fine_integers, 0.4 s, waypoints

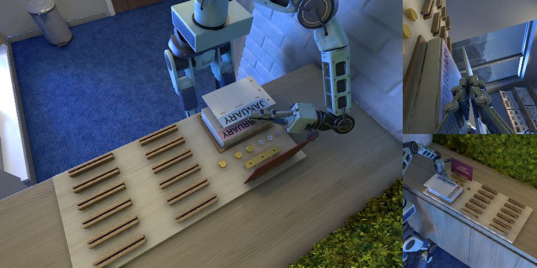R 464 -82 110, -55 -83 0, -1 0 100, 3. Base. Camera 716 -445 687, -41 26 -87, 49 87 3
46393,-8230,10987,15223,-4648,-4569,333,0,0,0

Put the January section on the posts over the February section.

46791,-8417,10617,15183,-4602,-4590,1,7,3,0
